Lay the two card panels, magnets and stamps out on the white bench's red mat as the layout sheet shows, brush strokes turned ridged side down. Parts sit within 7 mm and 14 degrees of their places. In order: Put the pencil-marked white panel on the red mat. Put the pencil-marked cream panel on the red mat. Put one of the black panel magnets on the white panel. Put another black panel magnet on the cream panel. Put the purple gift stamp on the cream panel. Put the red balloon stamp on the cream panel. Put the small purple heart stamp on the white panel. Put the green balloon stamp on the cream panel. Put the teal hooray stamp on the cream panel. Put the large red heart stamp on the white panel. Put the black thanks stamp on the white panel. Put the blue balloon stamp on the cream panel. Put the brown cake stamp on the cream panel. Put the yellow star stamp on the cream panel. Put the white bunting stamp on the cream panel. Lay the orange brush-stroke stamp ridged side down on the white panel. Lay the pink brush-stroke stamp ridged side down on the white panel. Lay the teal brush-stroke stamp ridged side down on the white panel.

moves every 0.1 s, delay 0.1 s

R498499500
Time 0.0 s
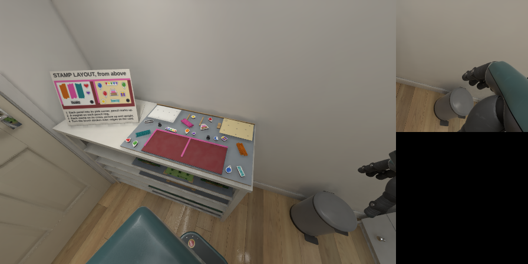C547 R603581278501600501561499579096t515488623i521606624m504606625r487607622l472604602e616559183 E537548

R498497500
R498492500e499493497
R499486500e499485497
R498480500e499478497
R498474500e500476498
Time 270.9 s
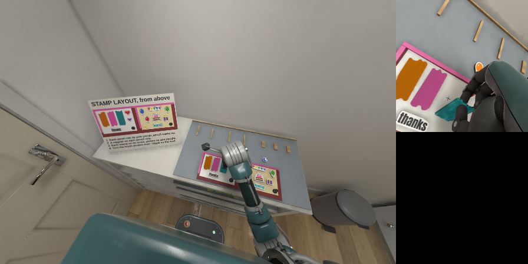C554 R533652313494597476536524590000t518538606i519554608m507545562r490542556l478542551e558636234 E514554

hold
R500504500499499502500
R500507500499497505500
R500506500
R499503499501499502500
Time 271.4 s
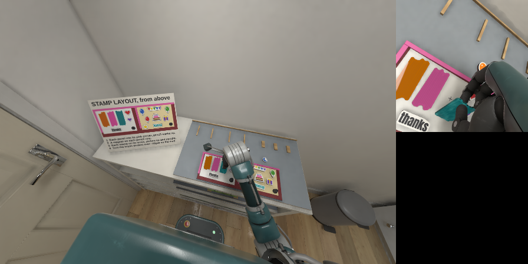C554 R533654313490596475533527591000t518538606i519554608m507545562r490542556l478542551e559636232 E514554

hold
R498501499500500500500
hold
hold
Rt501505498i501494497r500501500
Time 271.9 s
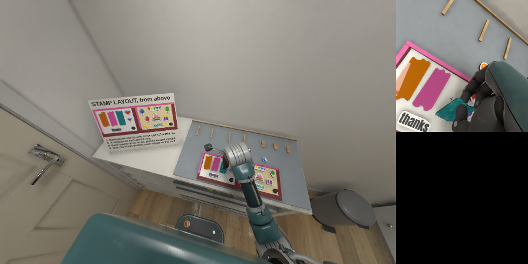C554 R533655313490596475533527591000t518538606i519554608m507545562r490543556l478542551e559636232 E514554

Rt500502499i500498499
Rt500499500i500501500r500499500
Rt500498500r500499500
R499500499t500498500i500502500
Rt500497500i500503500
Rt500494501i499507500m500499502r500500501l500499501
Rt499489501i498512500m500499506r500498503
Rt499485502i498515500r500499506l501498505
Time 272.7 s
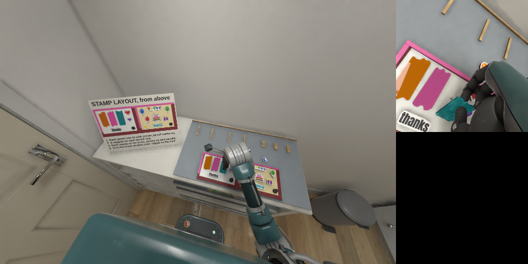C554 R533655313490596475533527591008t517531606i518562608m507544565r490541557l478541552e559636232 E514554

Rt498487502i498515500m500500506l501499504
Rt498491501m500500506r500500503l501498504
Rt499496500r500500502l500500504
Rt500498499m499500503r500500502l500500504
Rr500500502
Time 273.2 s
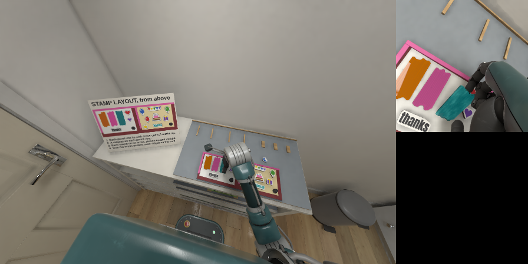C554 R533655313490596475533527591029t515517608i516577608m506544573r490540564l478539558e559636232 E514554

R499500500r500500502
R498503503499499500500r500500502e504498505
R497506506498498501500e508497510
R499510508497498501500e512495512
R501512508496498501500m501499501e510496510
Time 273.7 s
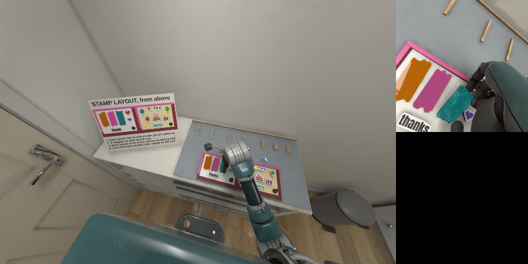C554 R533657315490596472530529591029t516517607i516577608m506544574r490540566l478539560e562635235 E514554

R502512507497498500500
R501511506498498500500
R500507503
hold
hold
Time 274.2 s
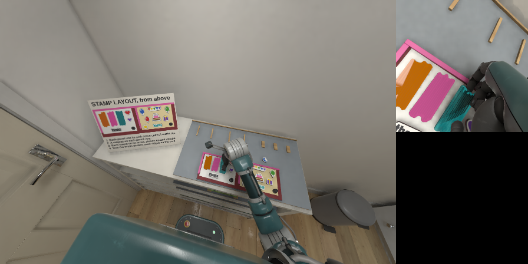C554 R534662318490594469528533590029t516517607i516577608m507543575r490540566l478539560e563635237 E514554

hold
hold
hold
R498499499
hold
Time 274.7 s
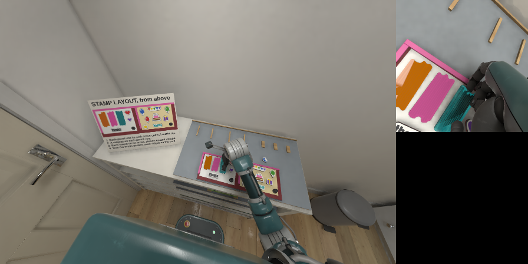C554 R534662318490595469528533590029t516517607i516577608m507543575r490540566l478539560e563635237 E514554

hold
hold
Rt499495505i499505505
Rt499491512i499510514
Rt499491512
hold
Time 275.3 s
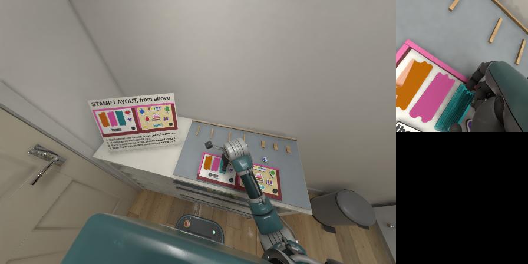C554 R534662318490595469528533590040t515510616i515586618m507543575r490540566l478539560e563635237 E514554

hold
hold
R500499501t500499501
R500497503
R501497506
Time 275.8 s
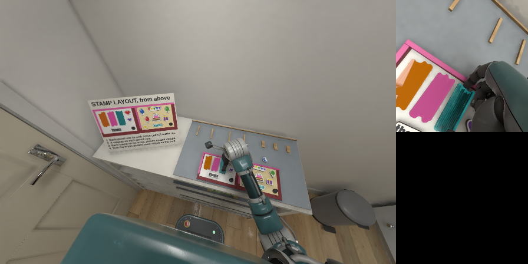C554 R534662318490595469528533590044t515506621i515588622m507543575r490540566l478539560e563635238 E514554

R501498508
R502498509
R502495508
R507490505501500500500
R516486502502498499500
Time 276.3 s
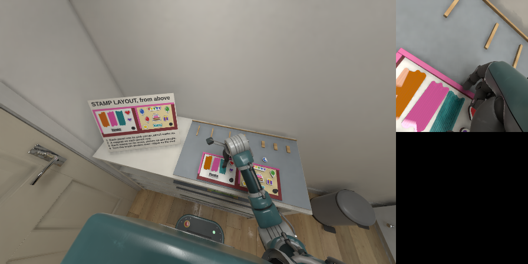C554 R535660322490595469528533590044t515506621i515587622m507543575r490540566l478539560e564634242 E514554

R531485501505497498500
R544488502507495498500
R554488502509494498500
R558485502510494498500
R559482502510494498500
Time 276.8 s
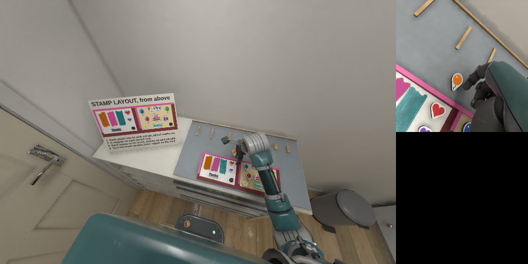C554 R557653324495598479522522595044t515506621i515587622m507543575r490540566l478539560e578629234 E514554

R560481502510494498500
R559481502510494498500
R557482502510494498500
R549484501509495499500
R538487501507496499500
